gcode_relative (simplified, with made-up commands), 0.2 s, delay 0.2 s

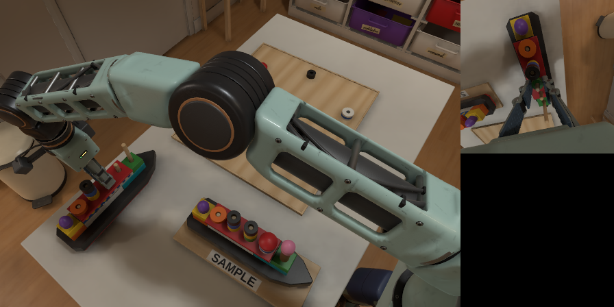R 691 122 114, 0 -11 -99, 100 5 -1, 27. Base. Camera 218 230 767, 35 -42 -83, -79 -61 -2

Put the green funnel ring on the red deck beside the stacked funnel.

G91 G1 X0.0 Y0.1 Z-0.3 A0.0 B0.0 C0.0 S13.7
